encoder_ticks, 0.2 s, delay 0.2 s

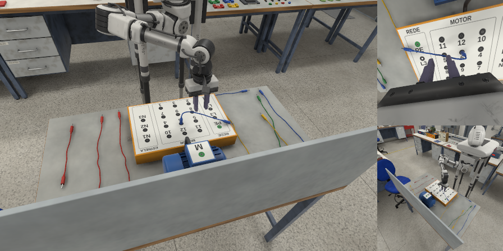R joints 63 108 -86 117 104 -81 52, 687 -15 155, 10 3 -99, 3 -100 -2, 30. Torso joints 604. Base. Camera 1271 -270 746, -63 23 -74, 29 96 5
2770,3276,1068,3380,3232,1130,2641,30,604,0,0,2048

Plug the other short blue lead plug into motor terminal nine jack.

2688,3290,1030,3282,3333,1087,2899,30,603,0,0,2048
